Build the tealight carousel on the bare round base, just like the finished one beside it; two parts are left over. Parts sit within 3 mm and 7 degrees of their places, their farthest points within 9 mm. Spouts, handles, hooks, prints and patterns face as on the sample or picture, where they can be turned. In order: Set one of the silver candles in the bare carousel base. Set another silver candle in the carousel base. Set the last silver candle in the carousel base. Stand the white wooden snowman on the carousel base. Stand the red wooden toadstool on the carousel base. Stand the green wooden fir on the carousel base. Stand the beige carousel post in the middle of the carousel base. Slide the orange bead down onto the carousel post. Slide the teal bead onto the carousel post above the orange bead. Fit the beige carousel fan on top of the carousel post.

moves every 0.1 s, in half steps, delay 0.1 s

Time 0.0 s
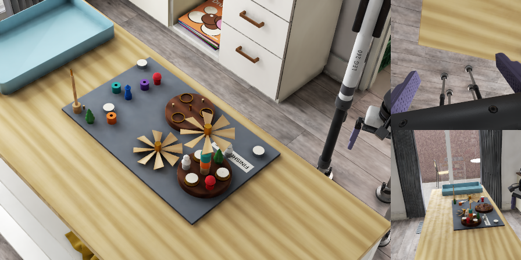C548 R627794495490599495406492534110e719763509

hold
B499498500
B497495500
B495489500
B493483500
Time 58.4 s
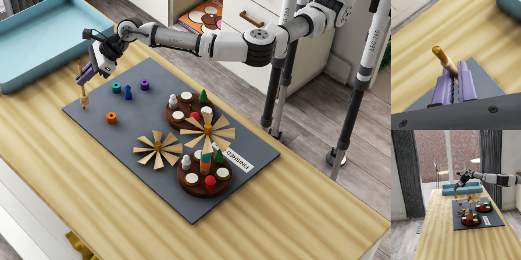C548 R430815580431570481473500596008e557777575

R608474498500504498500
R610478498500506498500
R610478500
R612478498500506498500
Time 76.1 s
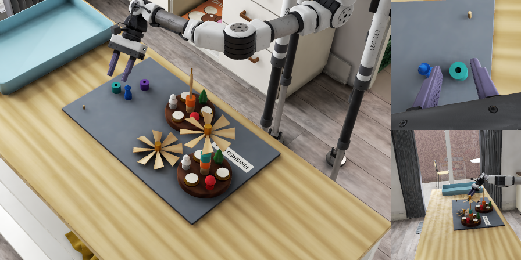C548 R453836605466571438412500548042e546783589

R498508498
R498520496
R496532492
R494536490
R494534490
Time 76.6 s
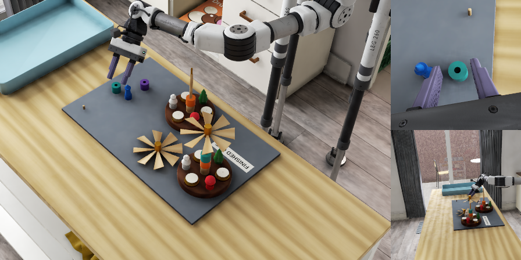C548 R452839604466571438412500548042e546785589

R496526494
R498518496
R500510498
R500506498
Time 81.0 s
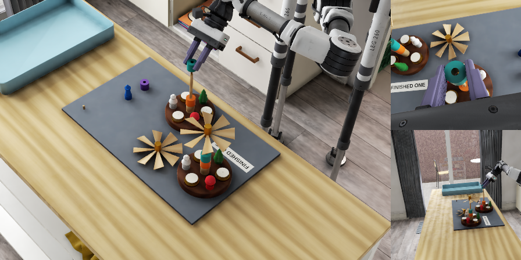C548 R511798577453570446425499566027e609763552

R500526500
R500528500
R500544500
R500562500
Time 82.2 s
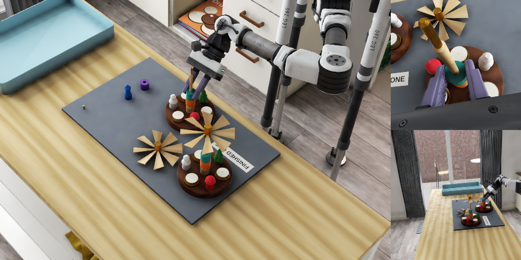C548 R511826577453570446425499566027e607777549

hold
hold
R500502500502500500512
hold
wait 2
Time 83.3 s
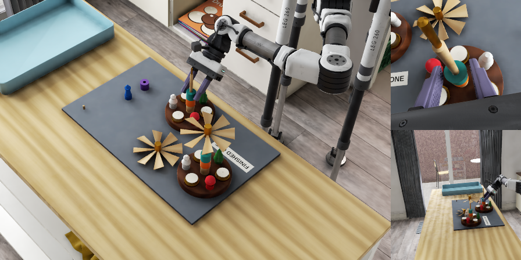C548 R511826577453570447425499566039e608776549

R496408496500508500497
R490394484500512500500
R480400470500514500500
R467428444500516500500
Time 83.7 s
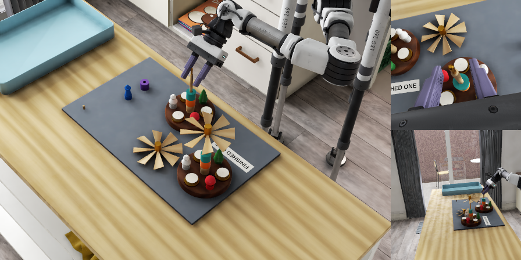C548 R510809576450570450429499570036e611768550

R457460425500518500500
R451498411500518500500
R449526407498518500500
R451554413498518500500
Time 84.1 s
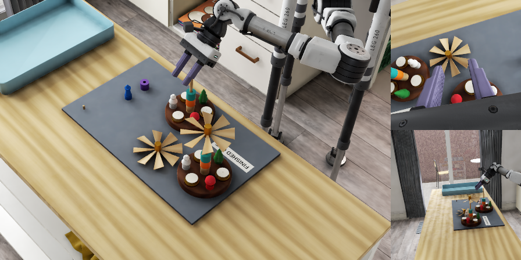C548 R501799562444571456438499578036e616768550

R455572421498520502500
R463590439500518502500
R473600452500516500500
R484600472500512500500
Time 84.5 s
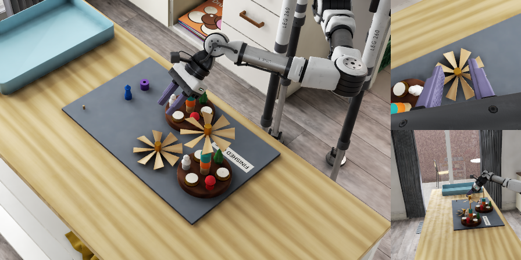C548 R493810547439570463447500585036e616779548

R490588484500510500500
R496564494500506500500
R500540500
R500518502500502500500
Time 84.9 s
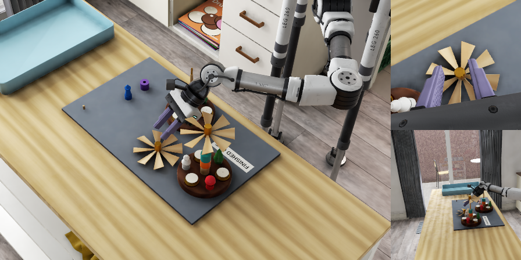C548 R489830541437571469455499589036e617790548

hold
hold
hold
R498510500
R496520498
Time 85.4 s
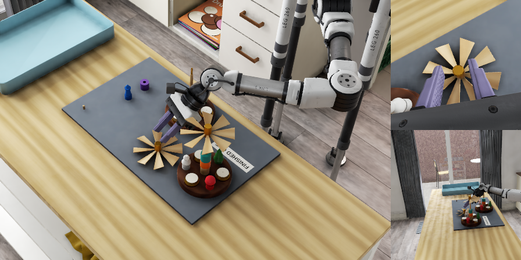C548 R489832541436571469456499590036e617791548

R492530496e492512502
R490534494e488514502
R492532496498500500500e490516502
R494530498e492518502
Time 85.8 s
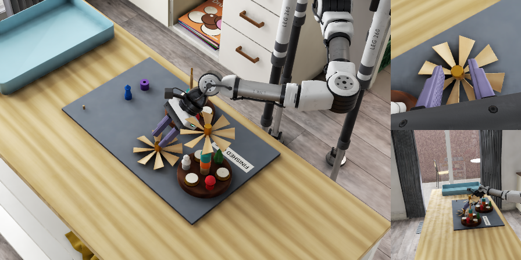C548 R487837540436571469456499590036e615794548

R494518498e498506500
R496510498e498504500
R500504498e500502500
hold
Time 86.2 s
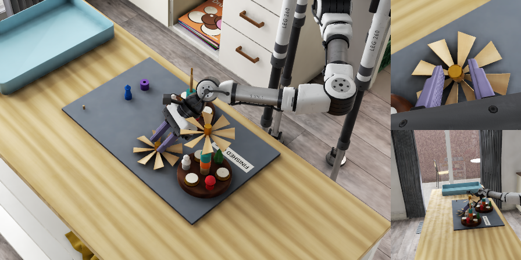C548 R486842540436570469456500590036e614796549

hold
R500500500500500500478
hold
hold
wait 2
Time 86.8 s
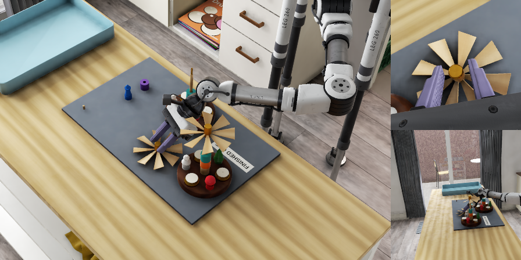C548 R486842540436570469456500590029e614796549

hold
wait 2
R500486500500500500493
R500470502500500500504
R498444508
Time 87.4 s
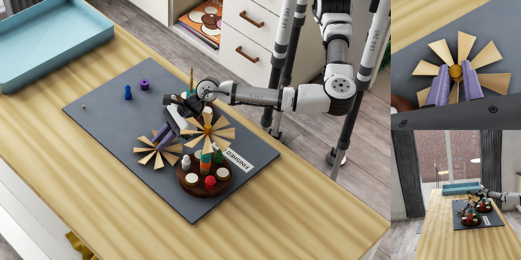C548 R486841540436570469456500590019e614796548

R494422514
R488410532500502500500
R483410548
R477418562500502500500
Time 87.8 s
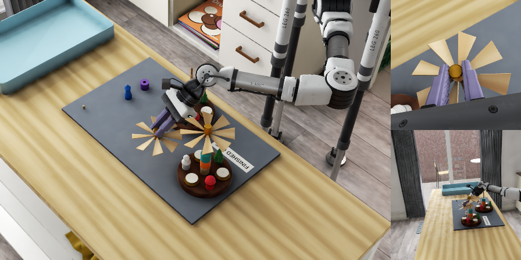C548 R485827543436570469456500590019e613788548

R475426572500504500500e464452507
R477432578e464454509
R483434580500504500500e466454510
R497432578
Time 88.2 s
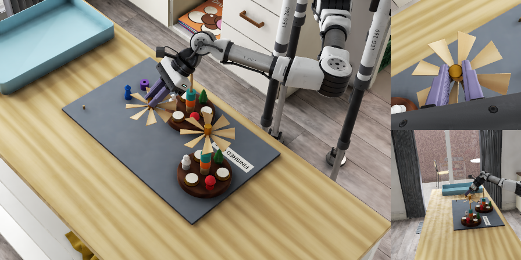C548 R481811558435570470458500591019e606778549

R515426570500504500500
R539426557
R561428541500504500500
R576434527
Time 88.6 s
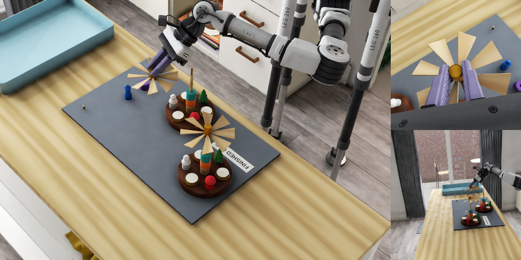C548 R484796572435570472460500592019e604769551

R584442517502504500500
R584460513
R580480509
R562512507500502498500
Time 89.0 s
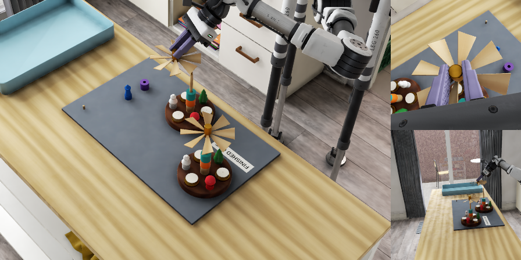C548 R501784577434570473463500593019e618764551

R542538503
R520542502
R508530500
R500516500
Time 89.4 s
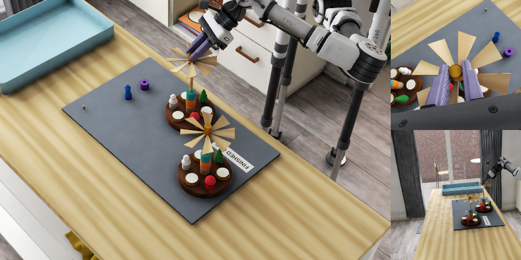C548 R510789578434571474463500593019e627767550

hold
hold
hold
R500502500
R500508500
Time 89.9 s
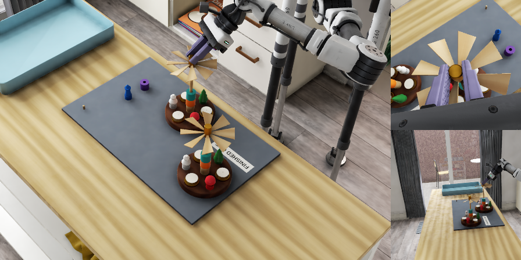C548 R510791578434571474464500593019e627768550

R500512500
R502514500
R502520500
R500524500
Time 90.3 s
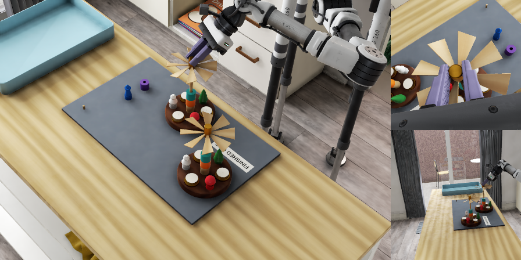C548 R511793578434571474464500593019e627769550

R500524500
R500518500
R500510498
hold
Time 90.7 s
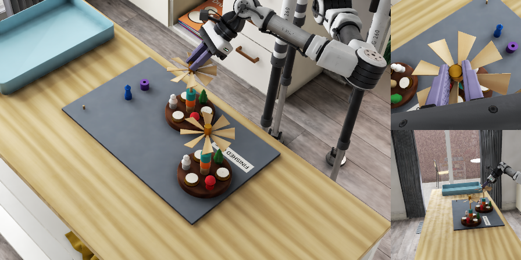C548 R511798578434571474464500593019e627771549

hold
R500500500500500500511
hold
hold
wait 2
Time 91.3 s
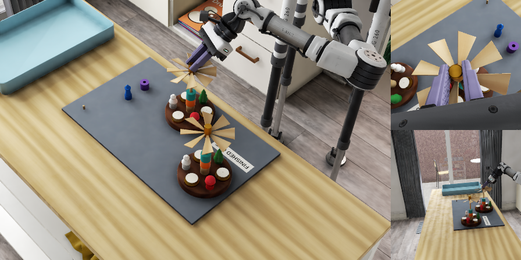C548 R511798578434570474464500593022e627772549

hold
R502498500
R504488502
R510472506500500500540
R528450512500500500540
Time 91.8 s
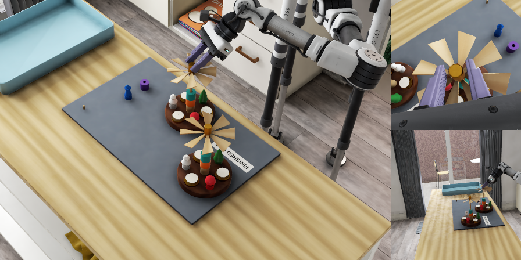C548 R511798578434571474464500593030e628771549

R544434517500500500540
R552432521500500500540
R550444519500500500540
R536462515500500500528
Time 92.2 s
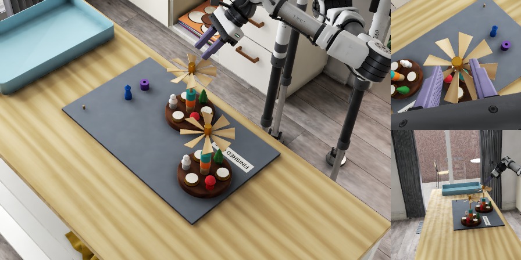C548 R519785581434570474463500593047e633765551

R522478510
R510490504
hold
hold
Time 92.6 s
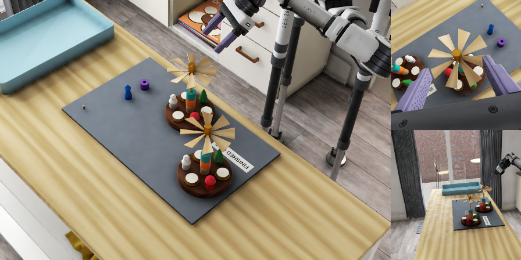C548 R525779584434570474463500593075e637763552

hold
hold
hold
hold
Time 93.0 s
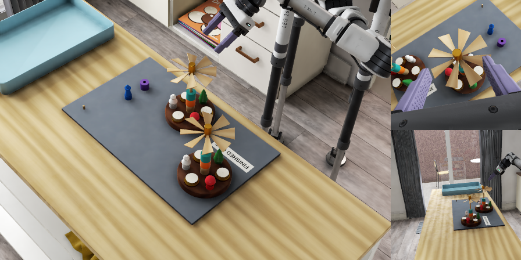C548 R525779583434570474463500593075e637763552

hold
hold
hold
hold
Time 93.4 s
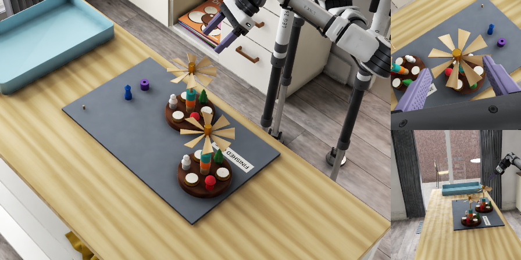C548 R525779583434570474463500593075e637763552

done
